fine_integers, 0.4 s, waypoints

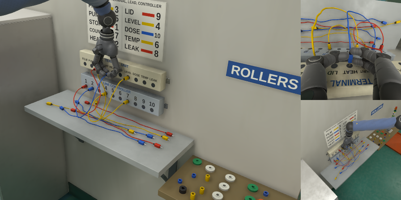R 941 -102 210, 5 10 -99, -15 98 10, 4, tips 0 -16 159, 15 7 160, -15 14 159. Base. Camera 162 -1105 697, 66 61 -43, 70 -72 5
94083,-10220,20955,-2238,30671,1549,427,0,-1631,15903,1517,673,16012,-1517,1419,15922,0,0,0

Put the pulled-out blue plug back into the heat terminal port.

94724,-10122,20827,-2245,30687,1468,0,0,-254,15054,1517,-495,15333,-1517,530,15491,-10,0,4
